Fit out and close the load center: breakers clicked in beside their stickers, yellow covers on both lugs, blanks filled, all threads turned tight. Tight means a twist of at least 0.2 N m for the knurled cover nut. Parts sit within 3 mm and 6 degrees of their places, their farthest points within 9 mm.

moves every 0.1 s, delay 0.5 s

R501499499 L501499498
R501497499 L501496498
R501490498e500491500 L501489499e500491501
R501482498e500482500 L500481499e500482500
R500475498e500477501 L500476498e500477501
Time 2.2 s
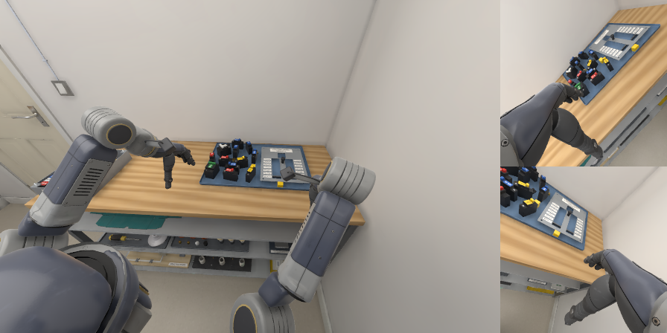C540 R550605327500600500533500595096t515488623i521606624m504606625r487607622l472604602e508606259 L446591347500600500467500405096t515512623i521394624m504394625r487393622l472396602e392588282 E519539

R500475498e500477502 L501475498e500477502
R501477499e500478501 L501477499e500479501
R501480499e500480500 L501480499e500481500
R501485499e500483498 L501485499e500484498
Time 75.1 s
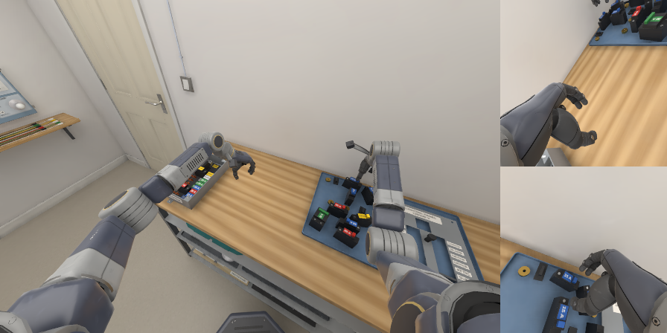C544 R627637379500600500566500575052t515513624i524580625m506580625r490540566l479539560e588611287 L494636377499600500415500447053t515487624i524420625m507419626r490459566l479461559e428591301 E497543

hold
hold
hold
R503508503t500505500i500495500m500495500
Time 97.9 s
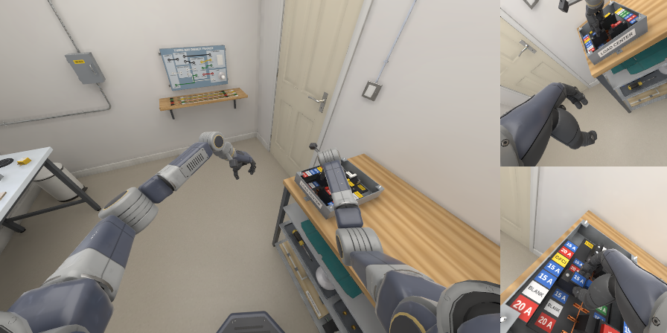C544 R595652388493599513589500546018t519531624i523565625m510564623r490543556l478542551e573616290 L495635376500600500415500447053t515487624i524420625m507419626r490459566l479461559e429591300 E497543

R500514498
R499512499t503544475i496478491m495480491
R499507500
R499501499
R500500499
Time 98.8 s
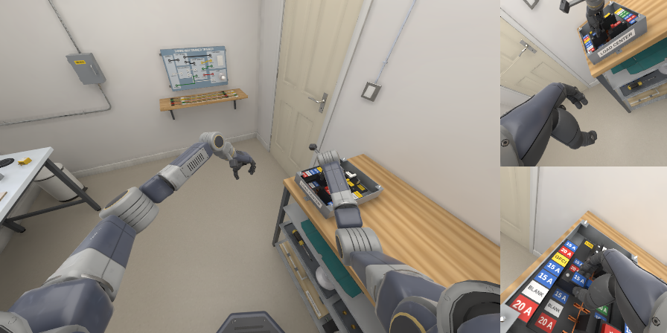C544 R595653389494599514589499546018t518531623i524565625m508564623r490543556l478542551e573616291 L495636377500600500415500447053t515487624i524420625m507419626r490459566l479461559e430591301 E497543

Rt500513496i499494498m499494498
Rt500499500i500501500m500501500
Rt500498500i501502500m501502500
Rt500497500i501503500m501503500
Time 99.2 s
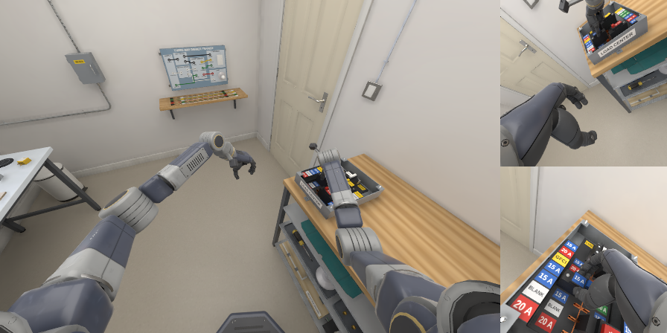C544 R595653388493599513589500546018t518531624i523565625m507564624r490543556l478542551e573616290 L495635376500600500415500447053t515487624i524420625m507419626r490459566l479461559e430591300 E497543

Rt500497500i500504500m500504500
Rt499491500i500508500m499508501r500498503l500498503
Rt498493500i500505500m499506501r500497504l500499503
Ri500502500m499503501r500499505l501498506
Rt498499500r500499503l501499503
Rr500500502
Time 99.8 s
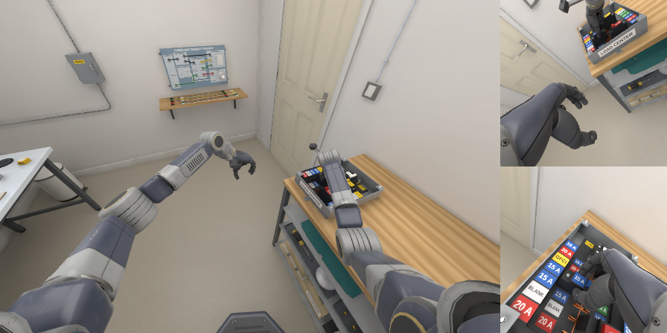C544 R595653388493599513589500546024t518528624i524568625m508566624r490543556l478542551e573616290 L495635376500600500415500447053t515487624i524420625m507419626r490459566l479461559e429591300 E497543

Rr500500502l500500502
Rr500500502
Rr500500502
Rr500500502l500500502
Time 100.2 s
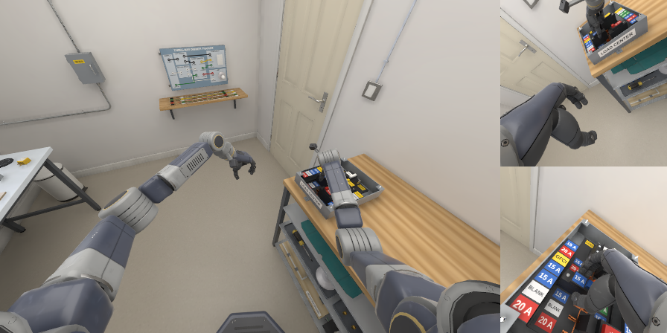C544 R595653388493599513589500546037t516521624i524573625m507573625r490541561l478540555e573616290 L495635376500600500415500447053t515487624i524420625m507419626r490459566l479461559e429591300 E497543

Rr500500502
R499497499r500500502l501500501
R499487499497500499500
R498475500495499497500l501499501
R497463501495495496500
R496458503495489496500
R494470506495480496500
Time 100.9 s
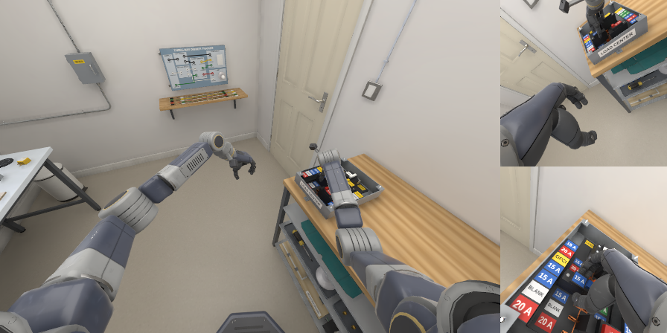C544 R595653388493599513589500546037t515521624i524573625m507572625r490540565l478540559e573616290 L495635376500600500415500447053t515487624i524420625m507419626r490459566l479461559e429591300 E497543

R492487509495472497500
R492497509497469498500
R492499509500469499500e510499497
R492501509500469500500
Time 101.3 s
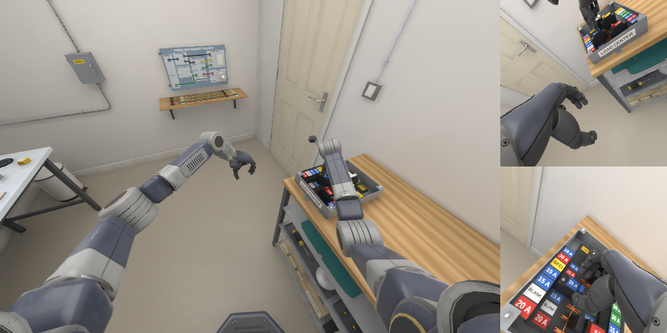C544 R594639388498600505585499553037t515521624i524573625m507572625r490540566l479539560e574610295 L495635376500600500415500447053t515487624i524420625m507419626r490459566l479461559e429591300 E497543

R492500509500469500500
R492500509501470500500
R491501508501471501500
R493500506500477500500
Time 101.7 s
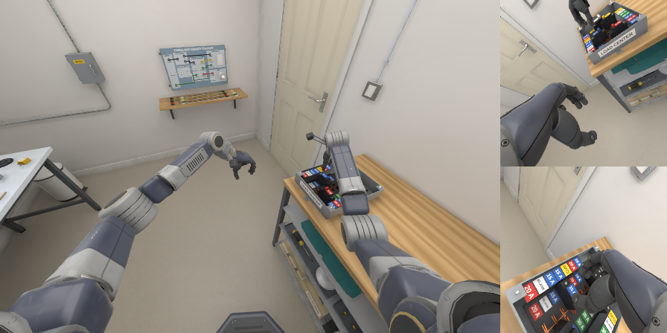C544 R591636393500600500554500584037t515521624i524573625m507572625r490540566l479539560e577609295 L495635376500600500415500447053t515487624i524420625m507419626r490459566l479461559e429591300 E497543

R496499503500485500500
R497499501501492500500
hold
hold
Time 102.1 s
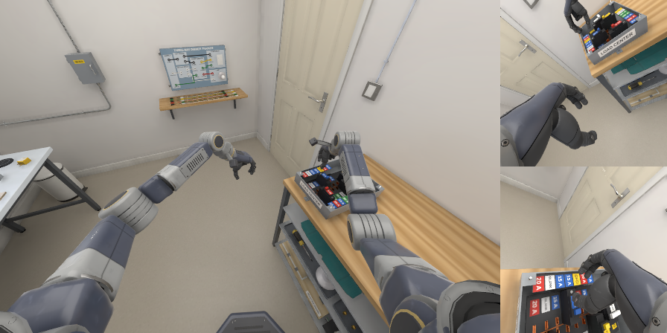C544 R587637397500600500511500599037t515521624i524573625m507572625r490540566l479539560e580606296 L495635376500600500415500447053t515487624i524420625m507419626r490459566l479461559e429591300 E497543

hold
hold
hold
R499500498
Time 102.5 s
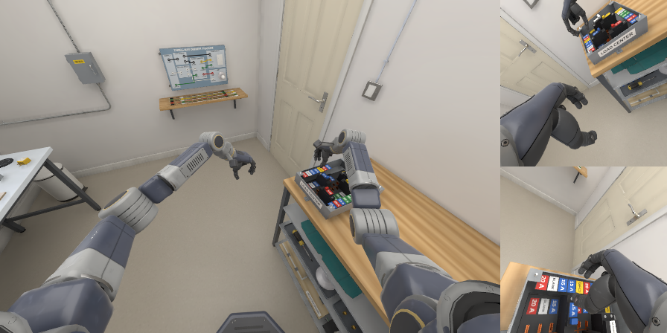C544 R586637399500600500496500600037t515521624i524573625m507572625r490540566l479539560e581604297 L495635376500600500415500447053t515487624i524420625m507419626r490459566l479461559e429591300 E497543

hold
hold
R500499498
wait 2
B499497495
B497491485
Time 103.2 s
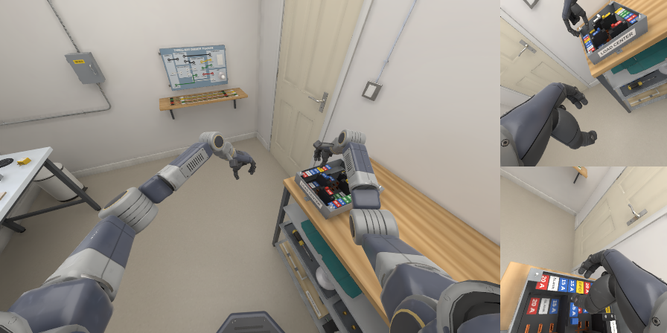C544 R587637398500600500497500600037t515521624i524573625m507572625r490540566l479539560e581604297 L495635376500600500415500447053t515487624i524420625m507419626r490459566l479461559e429591300 E497543

B494484474
B491477464
B489471454
B487466445
B485462438
B482459432
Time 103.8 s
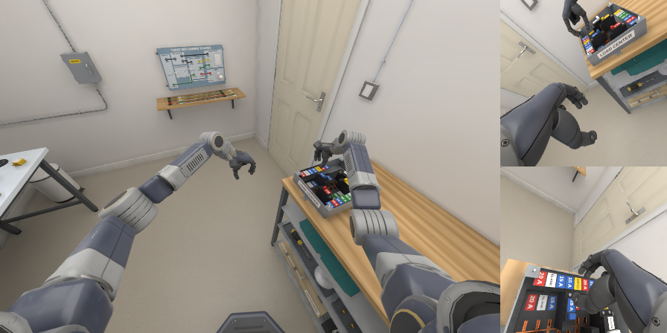C544 R587637398501600500497500600037t515521624i524573625m507572625r490540566l479539560e585604295 L496636376500600500415500447053t515487624i524420625m507419626r490459566l479461559e433591300 E497543

B481457427
B480454424
B480453422
B480452421
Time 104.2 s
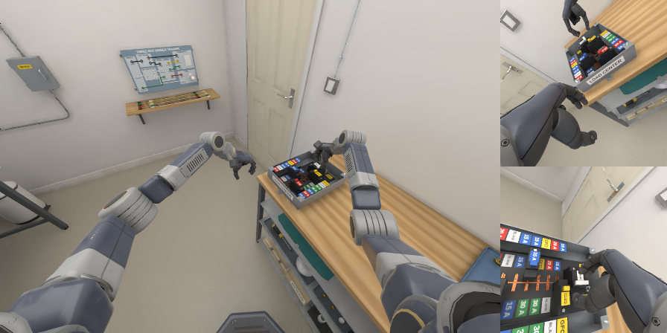C544 R587637398500600500497500600037t515521624i524573625m507572625r490540566l479539560e585604294 L496636376500600500415500447053t515487624i524420625m507419626r490459566l479461559e434591301 E497543

B480453422
R498498498500500500500 B480454425
B481457428
B483460433
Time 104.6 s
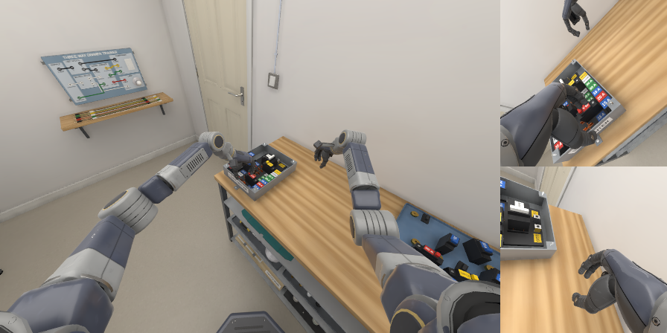C544 R587637398500600500497500600037t515521624i524573625m507572625r490540566l479539560e586604293 L495635376500600500415500447053t515487624i524420625m507419626r490459566l479461559e435591301 E497543

B485464441
B488469449
B490474457
B492480467
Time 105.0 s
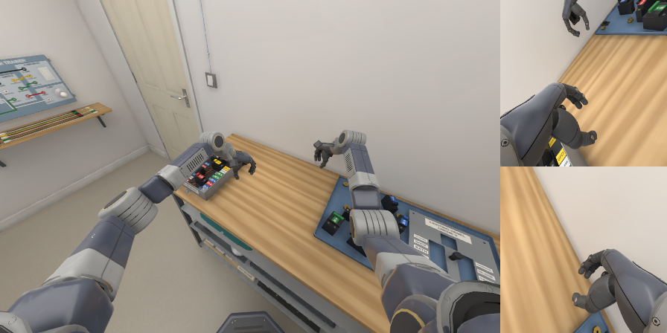C544 R586637398499600500497500600037t515521624i524573625m507572625r490540566l479539560e584604293 L495636376500600500415499447053t515487624i524420625m507419626r490459566l479461559e433591301 E497543

B495486478
B498493488
hold
hold
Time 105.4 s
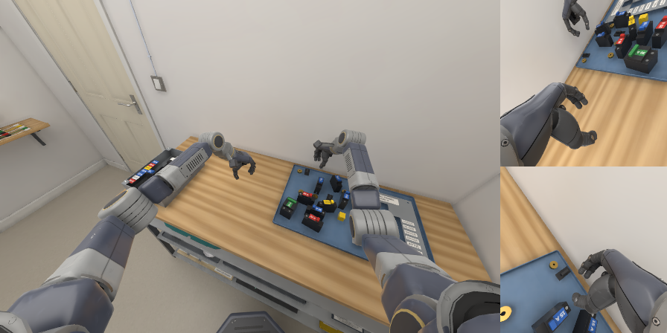C544 R586637398499600500497500600037t515521624i524573625m507572625r490540566l479539560e582604296 L495635376499600500415499447053t515487624i524420625m507419626r490459566l479461559e431591301 E497543

hold
hold
hold
hold
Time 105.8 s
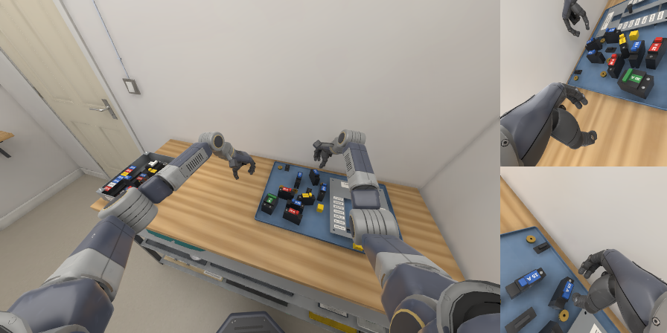C544 R586637398499600500497500600037t515521624i524573625m507572625r490540566l479539560e579604297 L494635376499600500415500447053t515487624i524420625m507419626r490459566l479461559e428591300 E497543

hold
hold
hold
hold
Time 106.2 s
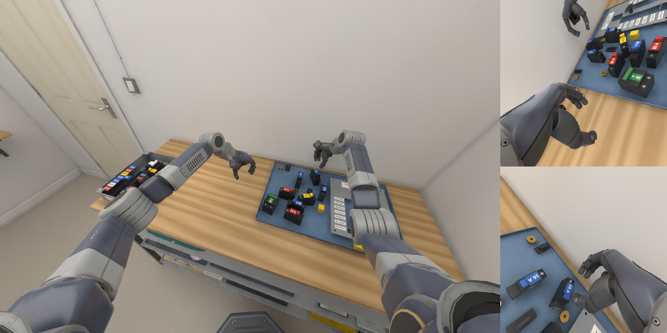C544 R587637398500600500497500600037t515521624i524573625m507572625r490540566l479539560e581604297 L495636376500600500415500447053t515487624i524420625m507419626r490459566l479461559e430591300 E497543

R500509497t500492500i500508500m500508500
R500520495500499500500
R500529494m500507500
R500531496
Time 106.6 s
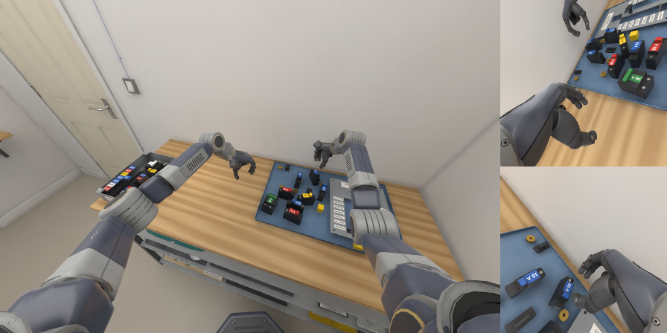C544 R587637398500600500497500600037t515521624i524573625m507572625r490540566l479539560e581604297 L495636376500600500415500447053t515487624i524420625m507419626r490459566l479461559e429591300 E497543

R499526497
R499516498
R499507498
hold
